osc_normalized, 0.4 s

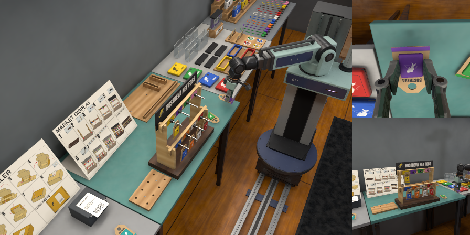R 396 -370 870, 0 -9 -100, 100 2 -1, 35. Base. Camera 1893 95 2148, -64 -35 -68, -48 88 0

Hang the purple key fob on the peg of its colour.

[0.429, 0.072, 0.440, -0.559, -0.018, -0.004, 0.39, 0.000, 0.000, 0.000]
